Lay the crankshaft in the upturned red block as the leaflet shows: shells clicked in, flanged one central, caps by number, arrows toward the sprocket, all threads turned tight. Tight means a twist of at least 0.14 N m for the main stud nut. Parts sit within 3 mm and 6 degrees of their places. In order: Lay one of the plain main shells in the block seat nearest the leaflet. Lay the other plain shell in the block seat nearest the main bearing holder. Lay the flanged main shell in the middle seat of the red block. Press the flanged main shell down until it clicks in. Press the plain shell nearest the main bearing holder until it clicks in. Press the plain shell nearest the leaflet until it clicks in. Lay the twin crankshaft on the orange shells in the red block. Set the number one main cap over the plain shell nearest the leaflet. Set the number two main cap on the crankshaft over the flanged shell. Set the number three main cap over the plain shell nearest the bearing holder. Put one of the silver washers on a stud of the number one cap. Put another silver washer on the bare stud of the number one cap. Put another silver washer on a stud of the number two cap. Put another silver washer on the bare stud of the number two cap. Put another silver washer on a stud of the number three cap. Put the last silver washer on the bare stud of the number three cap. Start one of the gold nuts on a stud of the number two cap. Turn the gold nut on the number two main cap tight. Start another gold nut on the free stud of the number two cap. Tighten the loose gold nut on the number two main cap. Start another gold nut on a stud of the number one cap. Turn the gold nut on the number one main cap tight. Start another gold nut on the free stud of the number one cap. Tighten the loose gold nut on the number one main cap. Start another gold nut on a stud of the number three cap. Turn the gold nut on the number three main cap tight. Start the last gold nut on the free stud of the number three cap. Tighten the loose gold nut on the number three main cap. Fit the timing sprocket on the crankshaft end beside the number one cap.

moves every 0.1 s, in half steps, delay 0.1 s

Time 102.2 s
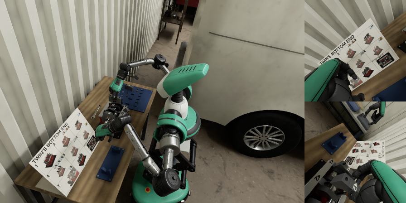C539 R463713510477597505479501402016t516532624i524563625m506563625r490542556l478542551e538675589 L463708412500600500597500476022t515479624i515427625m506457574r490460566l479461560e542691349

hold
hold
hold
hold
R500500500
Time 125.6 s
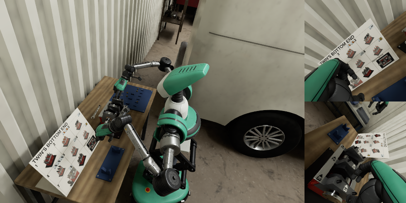C539 R467724530474596506474499403037t515521624i523573626m507573625r490540560l478540554e552684598 L464707413500600500597500476022t515479624i515427625m506457574r490460566l479461560e542691349

Rr500500502l500499504
Rr500500502l501499503
Rr500500502
Rt500497501i500505501m500496498
Rt500487502i498515502m499484488
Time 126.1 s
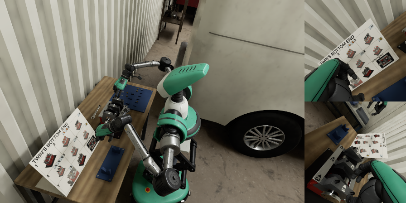C539 R467722530474596506474499403037t515521624i523573626m506573625r490540565l479539559e552683598 L464707413500600500597500476022t515479624i515427625m506457574r490460566l479461560e542691349

Rt500476501i496526500m499472468
Rt500472498i493526497m500477459r500500501
Rt500479497i494517496m501488465
Ri496507497m501498481
Rm501500492
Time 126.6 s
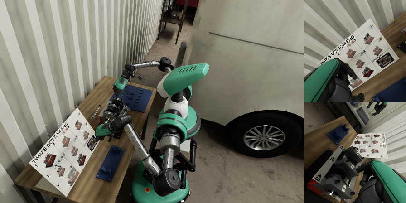C539 R467722530474596506474499403069t515490624i516604624m506544579r490540566l479539560e552683598 L464707413500600500597500476022t515479624i515427625m506457574r490460566l479461560e542691349

Rm500500497
hold
hold
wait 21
R500484500t500508501i500489502
R498470505500502500500t500514501i499484500
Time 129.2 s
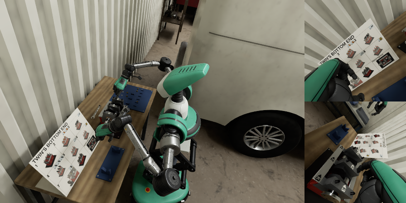C539 R467722530474596506474499403071t515488623i516605623m506544574r490540566l479539560e552683598 L464707413500600500597500476022t515479624i515427625m506457574r490460566l479461560e542691349

R495470527499506498500t500515500i499483495
R491482551498512496500t500512495i500486488e516496506
R486504573497516495500t500511488i501488484e522500509
R484522587497520493500t500511484i501490489
R484536592496522491500t501510487i502490494
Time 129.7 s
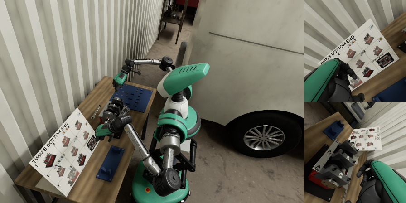C539 R465718543478597507465498406036t516510617i516578611m506544574r490540566l479539560e555682599 L464707413500600500597500476022t515479624i515427625m506457574r490460566l479461560e542691349

R483546590496522491500t501511493i501490499
R484556583497522493500t501511498i501490500
R486562578497522495500t501511499i500495500
R485566576497522493500t500505500i500499500
R485568576497524493500t500500499i501496498m500500499r500500499l500500499e498512501
